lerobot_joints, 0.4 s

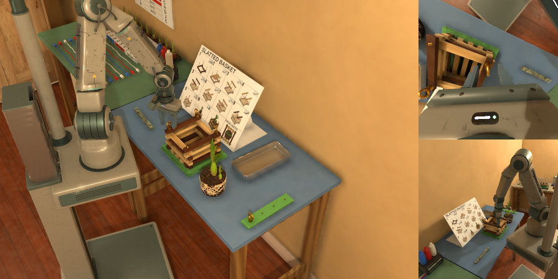R joints -73 24 -58 143 43 30 115, 340 109 150, 0 0 -100, -69 72 0, 42. Torso joints 571. Base. Camera 54 -1263 1298, 24 71 -66, 94 -33 -2
{"j1.pos": -72.6, "j2.pos": 23.8, "j3.pos": -57.6, "j4.pos": 143.1, "j5.pos": 42.6, "j6.pos": 30.5, "j7.pos": 115.3, "grip.pos": 39, "t1.pos": 570.7, "forward.pos": 0.0, "left.pos": 0.0, "turn_left.pos": 0.0}

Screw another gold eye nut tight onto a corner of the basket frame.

{"j1.pos": -61.2, "j2.pos": 18.8, "j3.pos": -44.0, "j4.pos": 143.1, "j5.pos": 30.6, "j6.pos": 26.4, "j7.pos": 76.0, "grip.pos": 39, "t1.pos": 570.7, "forward.pos": -0.1, "left.pos": 0.0, "turn_left.pos": 0.0}
